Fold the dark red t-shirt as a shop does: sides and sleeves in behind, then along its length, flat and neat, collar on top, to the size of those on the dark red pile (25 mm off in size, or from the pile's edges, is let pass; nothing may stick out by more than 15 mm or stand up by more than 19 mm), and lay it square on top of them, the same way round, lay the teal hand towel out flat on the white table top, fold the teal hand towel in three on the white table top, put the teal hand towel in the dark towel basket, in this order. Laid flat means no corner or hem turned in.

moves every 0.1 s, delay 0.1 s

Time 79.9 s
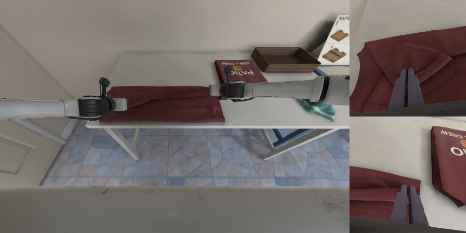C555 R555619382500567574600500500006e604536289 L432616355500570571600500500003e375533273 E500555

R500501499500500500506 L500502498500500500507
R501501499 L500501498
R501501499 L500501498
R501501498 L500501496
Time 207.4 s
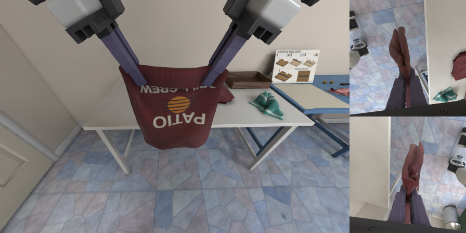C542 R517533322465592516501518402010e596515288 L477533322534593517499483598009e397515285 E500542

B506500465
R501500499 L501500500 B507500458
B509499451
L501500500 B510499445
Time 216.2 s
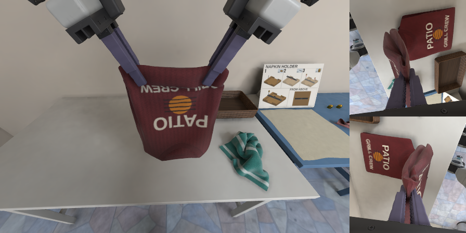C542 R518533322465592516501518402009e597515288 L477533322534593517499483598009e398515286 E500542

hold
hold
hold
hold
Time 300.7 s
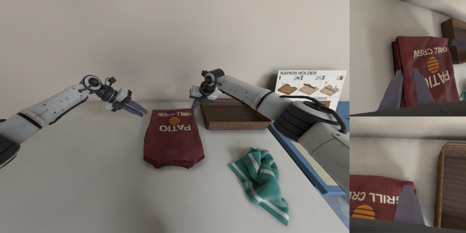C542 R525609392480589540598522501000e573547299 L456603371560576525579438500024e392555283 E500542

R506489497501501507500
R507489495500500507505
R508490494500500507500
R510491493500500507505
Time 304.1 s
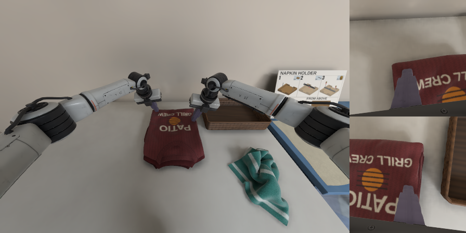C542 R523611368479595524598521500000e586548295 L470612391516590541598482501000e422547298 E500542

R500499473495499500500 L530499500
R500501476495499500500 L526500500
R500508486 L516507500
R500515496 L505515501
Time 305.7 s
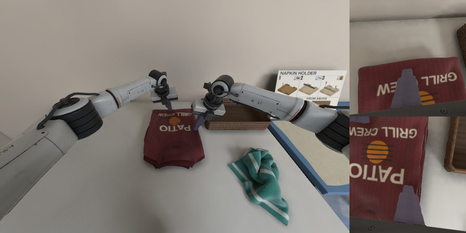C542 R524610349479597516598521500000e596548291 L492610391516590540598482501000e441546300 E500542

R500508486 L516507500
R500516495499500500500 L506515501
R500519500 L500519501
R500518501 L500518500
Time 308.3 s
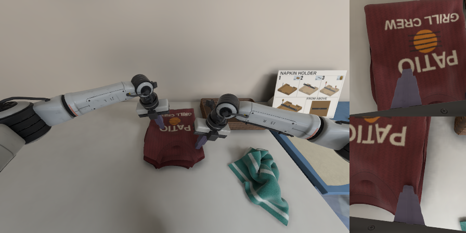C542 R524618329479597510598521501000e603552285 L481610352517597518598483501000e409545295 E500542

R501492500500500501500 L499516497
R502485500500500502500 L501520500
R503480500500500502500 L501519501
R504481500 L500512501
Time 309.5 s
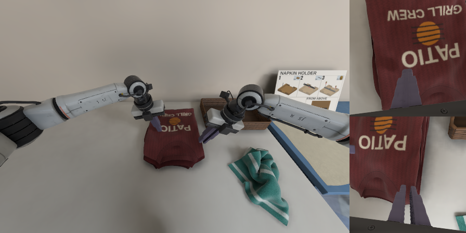C542 R528607329464593512593536500010e613550277 L478610349522596514597478501000e404546292 E500542

R506497500500501507500 L492497497500500491508
R506497501500500507500 L490499495500500490500
R507498501501500507505 L488499495500500490500
R508498500501500507500 L486499494501499490504
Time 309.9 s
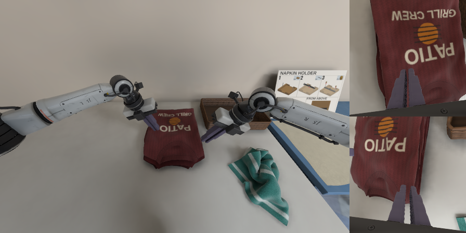C542 R531605329454588513589546500010e618551271 L474607347534593515594466500006e395548287 E500542

R509497499501501507500 L484499493501499490508
R509498500501501507500 L482498493500500490500
R509498500501500507504 L480498492500500490503
R510498500500500507500 L478499491500500490500
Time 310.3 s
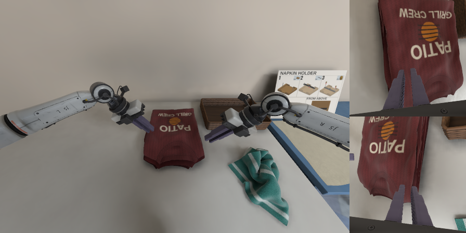C542 R534604329445582515583555500015e623551264 L467607344547587516588452501014e385551278 E500542

R510498500500501507503 L476499490500500490504
R511498500501501507500 L475499490501500490500
R511498500501500507500 L473498489501500490503
R511499500501500507500 L471498489500500490500
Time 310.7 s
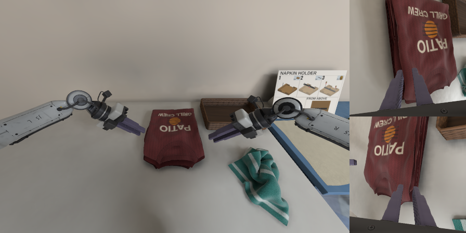C542 R539603329437576516577564500022e626551257 L457606340560578517579439500021e375553266 E500542

R511499500501501506500 L472498490500499491500
R507499500500501504500 L483499493500500494500
R503500500500500501503 L495500497
L500501500500500500500
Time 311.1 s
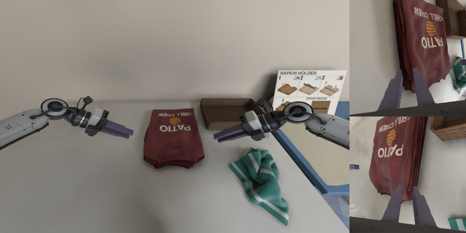C542 R543603329430570517571571500022e629551253 L446605336570570518571429500024e369553255 E500542

hold
L500500500
hold
hold
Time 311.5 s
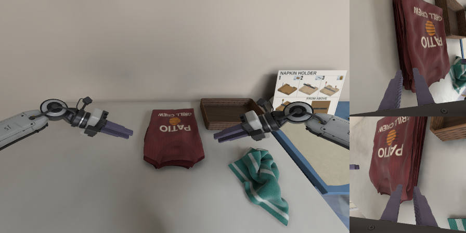C542 R544603329430570517571571500025e629551253 L446605336570569518571429500024e369553255 E500542

hold
L502504504499500505496
L504509508498501511492
L504510510498501513500
L503510509499501513493
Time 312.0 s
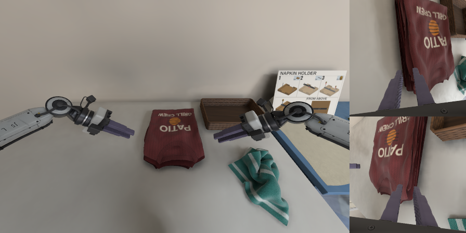C542 R543603329431570517571570500025e629551253 L447607337564575516576435501019e371553259 E500542

L503510508499501512500
L504510508499500512497
L504511507499500513500
L503511506499501513500
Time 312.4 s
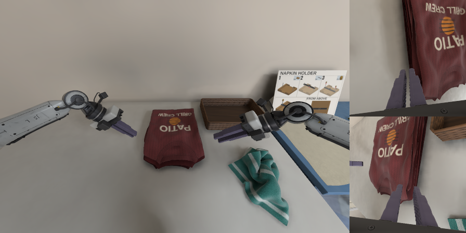C542 R543603329431570517571570500025e629551253 L448612341549586514587451501008e376553268 E500542

L503510505499501512500
L503510505499501512492
L503510504499500513500
L503511503499500512500
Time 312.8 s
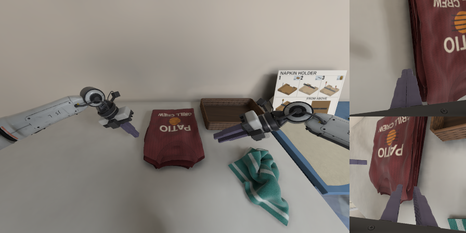C542 R543603329431570517571570500025e629551253 L450616344532594512595468500000e383552276 E500542

L504512502499501508500
L505512502500500504500
L505512502500500502500
L506509501500500502500
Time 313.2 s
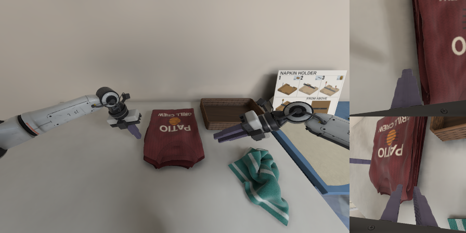C542 R543603329431570517571570500025e628551253 L451621345519598511598481501000e389552281 E500542

L507505500
L506502500
L507500500
L508500500
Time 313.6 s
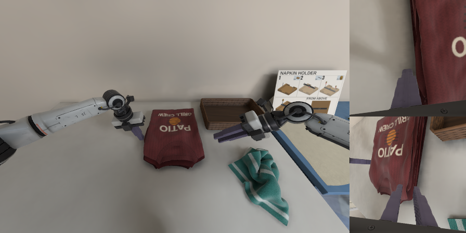C542 R543603329430570517571570500025e628551253 L454624345517598510598483501000e391553283 E500542

L508500500
L507500500
L506499500
L505499500
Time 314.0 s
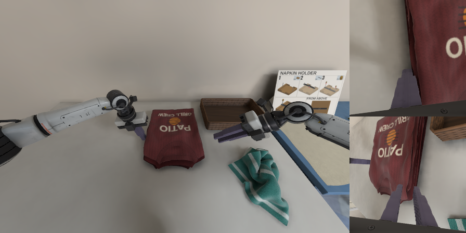C542 R543603329430570517571570500025e628551253 L457624345517598510598483501000e393554284 E500542

L504500500
L503500500
hold
hold
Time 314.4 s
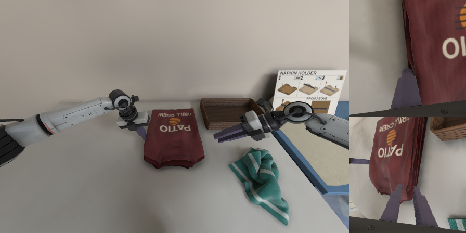C542 R543603329431570517571570500025e629551253 L459624345517598510598483501000e394554285 E500542

L499499500
L497497500500500499500
L493495500500500498500
L490494499500500498500
L489494499500500498500
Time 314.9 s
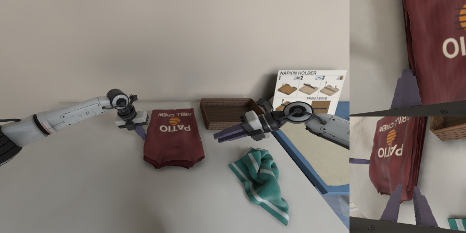C542 R543603329430570517571571500025e628551253 L458623345519598511598481501000e393553284 E500542

L490493499500500498510
L492493499500500495507
L494492498501499491509
L494492497501499489500
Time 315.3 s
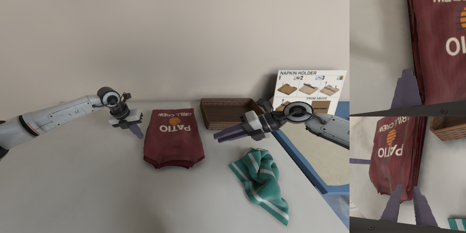C542 R543603329430570517571571500025e628551253 L453620345523597511597476501000e388553281 E500542

L494491497502500488500
L494491496502500488500
L494491494501499489508
L494490494501499489500
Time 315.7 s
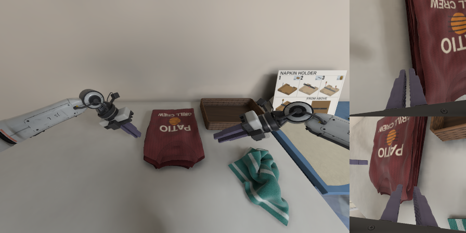C542 R543603329430570517571571500025e629551253 L451616343540591514592460500008e380554273 E500542

L494490494501499489504
L494489493501499489500
L494488492501500488504
L494488491501500488500
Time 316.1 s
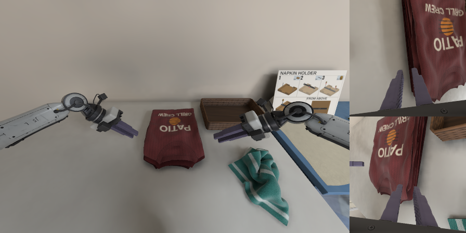C542 R543603329430570517571571500025e629551253 L448611340554582516583445501020e374554264 E500542

L494489492501499489500
L497493495
L499497498500500498500
R500500500 L500500500
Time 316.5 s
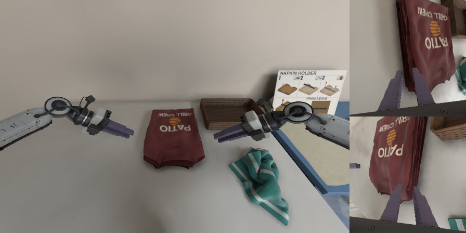C542 R543603329430570517571571500025e629551253 L446607337566573518575433501024e370554257 E500542

hold
R499499500499501500500
R497498501497505499500 L503498501497496502500
R495497502494510498500 L505496503494491503500
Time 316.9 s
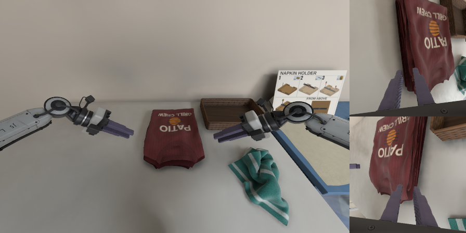C542 R543603329431570517571571500025e629551253 L446606337566573518574433501024e370554257 E500542

R494497502492512497500e499493506 L506495503493490504500e502492508
R493496501492512497500 L506495503493490504503
R494496502492512497500 L505495503494490504500
R494497501492512497503 L505495503494490504500
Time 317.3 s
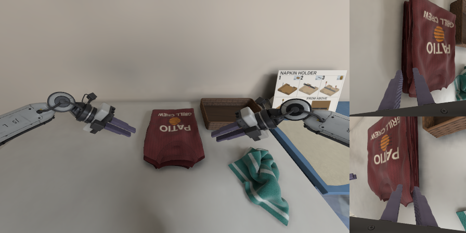C542 R541601329437575521572567480025e628549255 L448604338559578519576438518024e371551260 E500542

R494496501492513496500 L505495504493490504500
R494496502492513496500 L506495503493490503500
R494496501492512497500 L505495503493490503500
R493496501492512497500 L506495502493490504500
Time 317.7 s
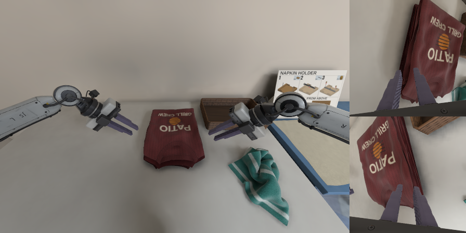C542 R538599330445581522570559459027e626548260 L450602340552583520575445536027e373549264 E500542

R494496501492512497500 L505495503493490504503
R494496501493512497500 L505495502493490503500
R493496501493513497500 L505495502494490503500
R493496500492513497503 L506495503494490504500
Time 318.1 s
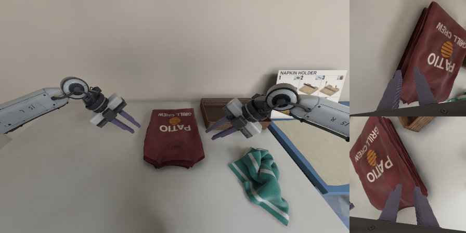C542 R535597330453586522563550440028e622546266 L453600341544588517571454553030e377547270 E500542

R494496500492512497500 L506495503493490504500
R494497501492512497504 L505495502493490504500
R494496501492512497500 L505495502493490504500
R494496500492512497500 L505494502493490503503
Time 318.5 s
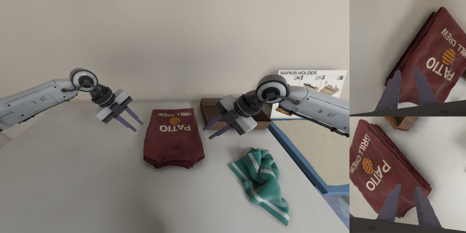C542 R532596331462590520552538423032e618545273 L455598342536592514564464568030e381545276 E500542

R494496500492512497500 L506494502493490503500
R493496500492512497500 L506495502494490504500
R493496500493512497500 L506495502494491504500
R493496500493512497503 L505494502493491504500
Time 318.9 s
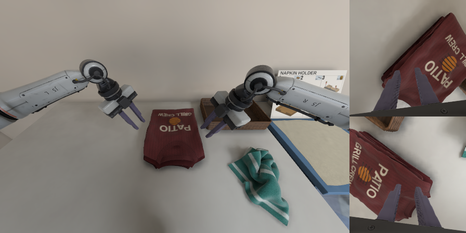C542 R529594331469594514537526411032e612543279 L458595343529595510554475580033e387542282 E500542

R494495500492512496500 L505494502493490504500
R493495499492512496500 L506495502494490504500
R493495499492512497500e485490512 L506495501493490503500
R493496500492512497504 L506494501493490503503
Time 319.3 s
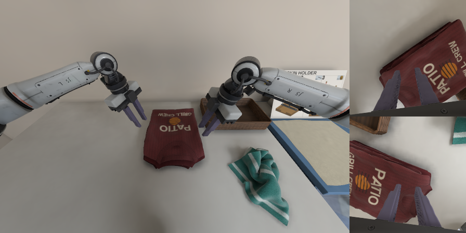C542 R526592331477597508521513403032e605540286 L460593343522597503543487590033e394540287 E500542

R493496500493512497500 L506494501493490504500
R494496499493511497500 L505495502494491504500
R497497499496507498500 L503497501497494502500
L501499500
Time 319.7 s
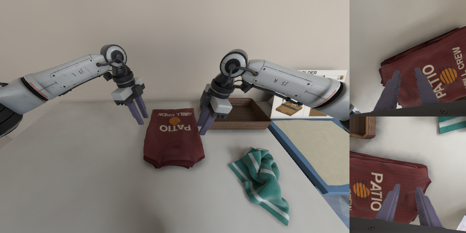C542 R524590330482598500503501400036e598537290 L463590344517598496529499596033e402537292 E500542

R499500500
hold
hold
hold
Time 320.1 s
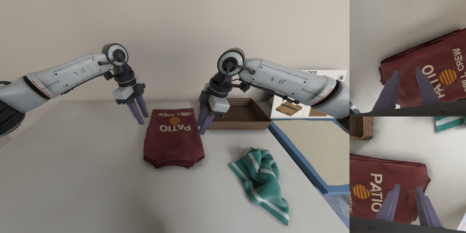C542 R523590330483599500501500400036e597536291 L463590344517598496527500596036e402536292 E500542

B499500497
B498500490
B497500479
R501500500 L502500500 B496500467
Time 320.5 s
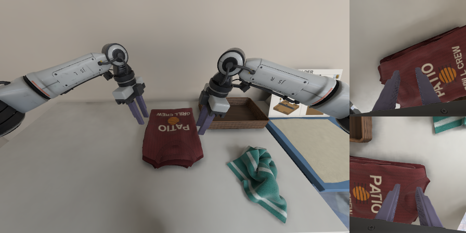C542 R523590330483599500501500400036e597536292 L463590344517598496527500596036e401536292 E500542

R502500500 B495500457
B493500448
B492501440
B491501434
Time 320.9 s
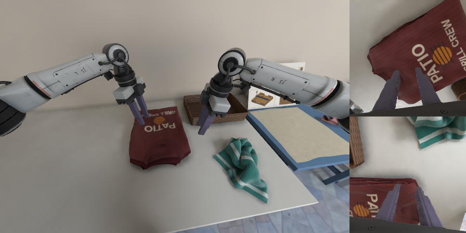C542 R524590330483599500501500400036e596536293 L463590344517598495527500596036e400536290 E500542

R500500499500501500500 L501500500 B490501429
B490500425
R501500500 B490500424
B490501424
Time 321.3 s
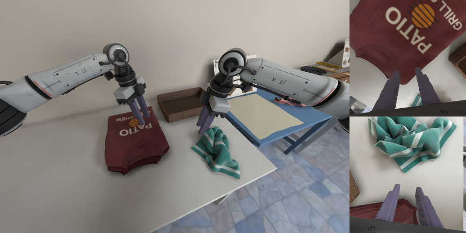C542 R524590330483599500500500400036e595536294 L464590344517598495527500596036e400536290 E500542

B490501426
B491501429
B491501434
B492500441
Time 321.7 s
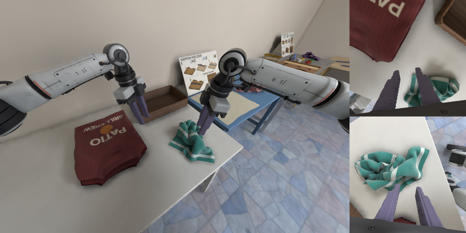C542 R524590330483598500500500400036e596536293 L463590344517598495527500596036e400536290 E500542

B493500449
R499500500 L499500500 B495500458
B496500468
B497500479
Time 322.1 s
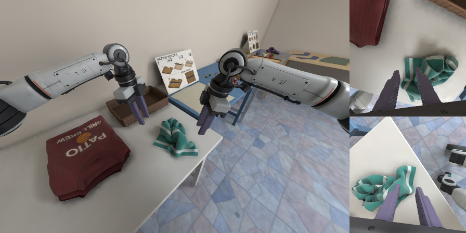C542 R523590330483598500500500400036e597536292 L463590344517599495527500596036e401536291 E500542

L499500500 B498500490
R499500500500499500500 L498500500
hold
L500500500
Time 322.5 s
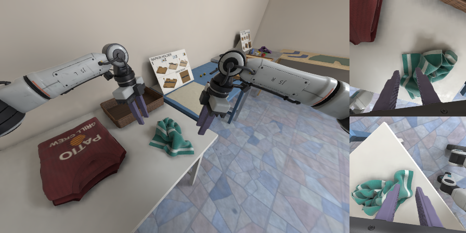C542 R523590330483598500501500400036e598536290 L463590344517598496527500596036e402536292 E500542

R500500500
hold
hold
R497514499500500499500 L503515499500501501500
R494527498 L507530498
